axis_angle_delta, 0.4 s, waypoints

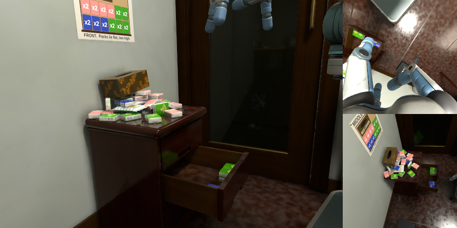R 322 397 866, 0 0 -100, 0 100 0, 160, tips 0 -93 158, -24 0 117, 0 93 158, -93 0 158. Base. Camera 54 866 793, 72 -66 -23, -69 -73 -4

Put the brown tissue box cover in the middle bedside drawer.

position: 5.5 -7.5 -0.5; rotation: 0.01 0.00 -1.00 8.6; index: -0.1 0.0 -1.1
